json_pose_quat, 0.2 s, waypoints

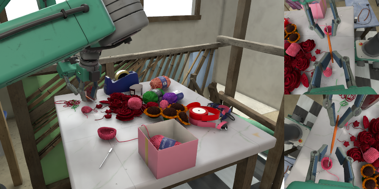R 393 123 128, -5 24 -97, 97 24 1, 26. L 373 197 124, 17 -69 -71, -97 -24 0, 7. Camera 219 -646 458, 42 82 -39, 89 -46 0
{"right": {"position": [0.393, 0.123, 0.128], "rotation": [0.094, -0.612, -0.782, -0.077], "gripper": 0.026}, "left": {"position": [0.373, 0.197, 0.124], "rotation": [0.237, 0.728, -0.568, 0.301], "gripper": 0.007}}

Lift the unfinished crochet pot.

{"right": {"position": [0.404, 0.077, 0.123], "rotation": [0.057, -0.615, -0.785, -0.047]}, "left": {"position": [0.372, 0.197, 0.124], "rotation": [0.236, 0.728, -0.568, 0.302], "gripper": 0.000}}
